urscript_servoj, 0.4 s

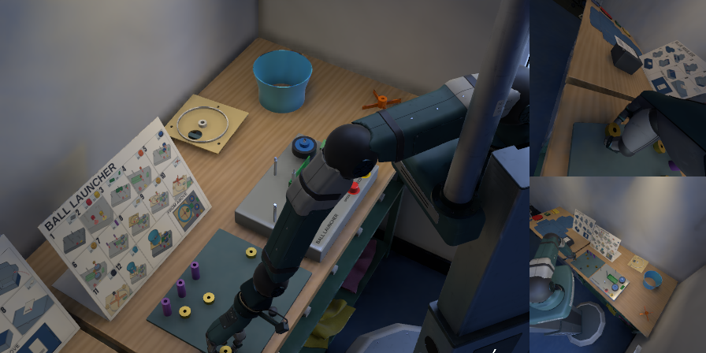R joints -91 88 73 -18 0, 30 605 868, 0 0 -100, -3 100 0, 11, tips 15 29 124, 15 68 125, 6 43 73. Torso joints 941. Base. Camera -683 785 2249, 63 -24 -74, -35 -94 0
servoj([-1.5962, 1.5345, 1.2716, -0.3079, -0.0002])
rq_move(226)
set_thumb([0.015, 0.029, 0.124])
set_index([0.015, 0.068, 0.125])
set_middle([0.006, 0.043, 0.073])
set_torso([0.941])
set_base([0.000, 0.000, 0.0000])

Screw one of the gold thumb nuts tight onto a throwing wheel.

servoj([-1.5495, 1.4115, 1.4640, -0.3795, -0.0032])
rq_move(255)
set_thumb([0.016, 0.041, 0.121])
set_index([0.017, 0.055, 0.122])
set_middle([0.006, 0.043, 0.069])
